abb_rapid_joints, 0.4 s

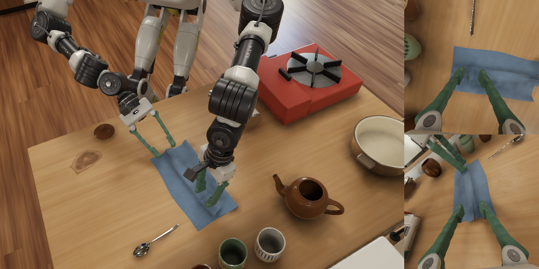R joints 87 -4 -70 67 -29 -24 -104, 648 267 761, 36 75 -56, 72 -60 -34, 40. L joints 117 33 -86 40 -74 3 -123, 766 438 766, 16 -13 -98, -63 -78 0, 37. Torso joints 316. Camera 1180 557 1559, -60 -19 -78, -30 95 0
T_ROB_R: MoveAbsJ [86.6,-4.4,-69.8,67.4,-28.7,-24.2,-103.7], vmax, fine, tool0;
T_ROB_R: g_MoveTo 40.1;
T_ROB_L: MoveAbsJ [117.3,33.4,-86.5,39.9,-74.3,3.1,-122.8], vmax, fine, tool0;
T_ROB_L: g_MoveTo 36.7;
Set_torso [316.3];

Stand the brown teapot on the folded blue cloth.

T_ROB_R: MoveAbsJ [87.8,-2.4,-71.5,74.9,-29.6,-31.5,-103.4], vmax, fine, tool0;
T_ROB_L: MoveAbsJ [113.9,44.6,-79.5,57.6,-69.7,1.3,-117.7], vmax, fine, tool0;
T_ROB_L: g_MoveTo 61.3;
